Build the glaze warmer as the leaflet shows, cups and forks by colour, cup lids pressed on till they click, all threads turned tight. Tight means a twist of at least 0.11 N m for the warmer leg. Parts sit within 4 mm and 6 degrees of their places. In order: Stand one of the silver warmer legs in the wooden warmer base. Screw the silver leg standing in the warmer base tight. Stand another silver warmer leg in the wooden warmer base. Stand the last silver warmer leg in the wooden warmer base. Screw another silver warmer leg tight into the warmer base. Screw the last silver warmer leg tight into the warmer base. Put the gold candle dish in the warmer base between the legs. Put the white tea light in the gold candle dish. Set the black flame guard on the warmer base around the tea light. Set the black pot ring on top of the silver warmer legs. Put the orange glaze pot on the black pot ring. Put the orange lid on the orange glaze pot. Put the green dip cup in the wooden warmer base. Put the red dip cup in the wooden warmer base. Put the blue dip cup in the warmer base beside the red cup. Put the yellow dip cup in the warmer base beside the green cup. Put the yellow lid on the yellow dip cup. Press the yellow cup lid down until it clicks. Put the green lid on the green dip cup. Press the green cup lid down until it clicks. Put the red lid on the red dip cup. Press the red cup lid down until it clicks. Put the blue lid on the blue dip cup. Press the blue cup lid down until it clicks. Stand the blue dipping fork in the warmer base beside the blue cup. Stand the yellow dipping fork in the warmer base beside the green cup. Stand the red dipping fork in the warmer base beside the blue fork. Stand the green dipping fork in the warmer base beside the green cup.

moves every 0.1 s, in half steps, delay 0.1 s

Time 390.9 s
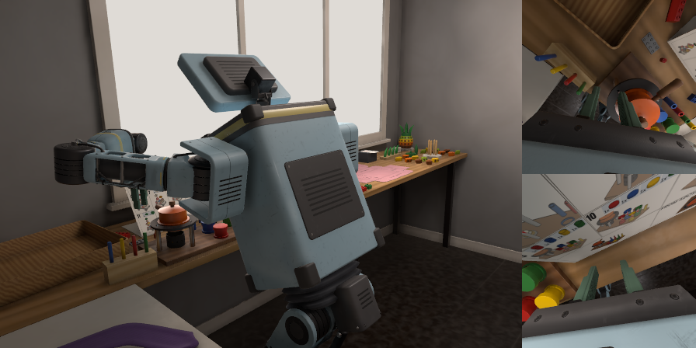C513 R505622662500600500587500550040e581556653 L390598567500600501527499596033e380544490

L462518406500478500500e508512404
L463518408500478500500e514512409
L465516412500480500500e519516416
L469514419500482500500e522516424
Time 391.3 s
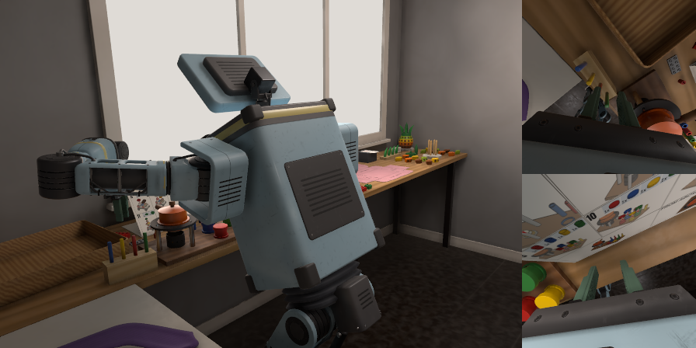C513 R505622662500600500587500550040e581557653 L382602546500600501511499599030e381547469

L475512436500486500500
L482508458499490501500
L491504480
hold
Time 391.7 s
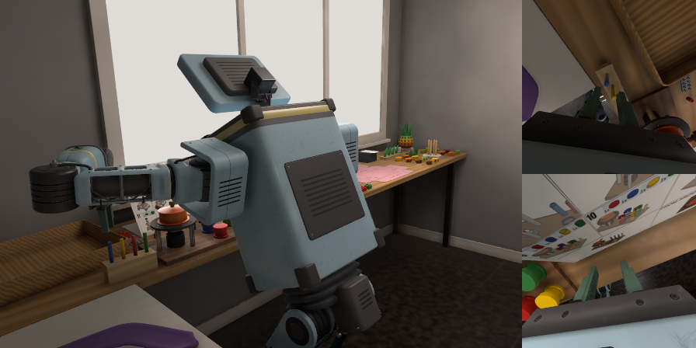C513 R505622662500600500587500550040e581557653 L376604532500600501500499600030e385550455

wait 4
L500500500
hold
hold
L500514500
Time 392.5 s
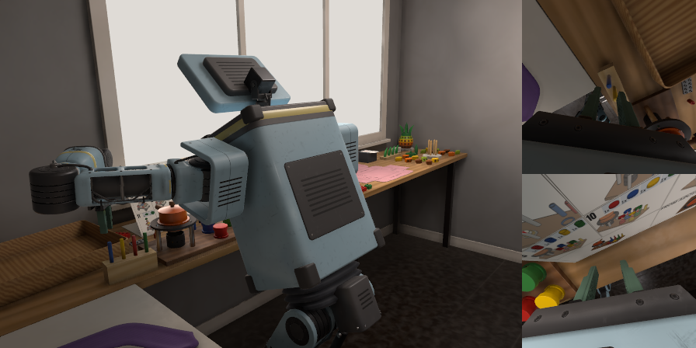C513 R505622662500600500587500550040e581557653 L376604531499600500499500600030e386550455

L501530501500500497500
L503546500
L501554501
L503552500
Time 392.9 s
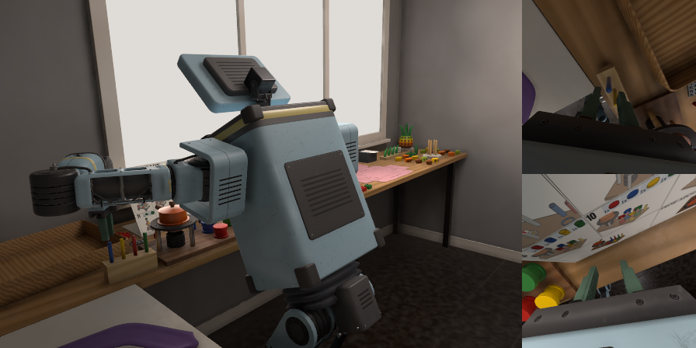C513 R505622662500600500587500550040e581557653 L376612531501600500499500600030e385552455

L500544500
L500534500
L500524500
hold
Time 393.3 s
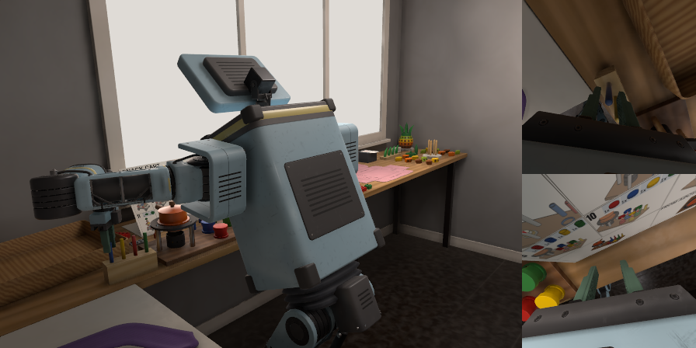C513 R505622662500600500587500550040e581557653 L377621531501600500499500600030e385554456

L500502500
hold
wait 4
L500500500500498500479
hold
